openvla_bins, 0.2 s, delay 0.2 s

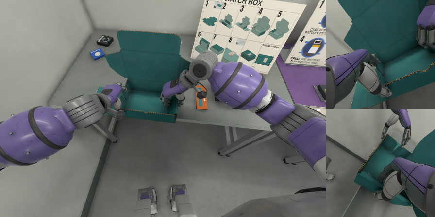R 45 -20 575, 15 51 85, -98 -4 20, 31, tips 15 24 124, 21 70 125, 5 70 125, -12 70 121. L -164 -24 551, 7 34 94, -4 94 -34, 87, tips 19 -4 125, 22 -106 124, 4 -106 126, -13 -107 121. Base. Head -6 60. Camera 1388, 0 -50 -87

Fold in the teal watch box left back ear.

131 128 128 128 126 129 0 130 141 123 128 120 126 128 124 127 128 128 128 128 128 128 128 128 128 251 127 135 127 128 128 128 128 128 128 128 128 128 128 128 128 128 128
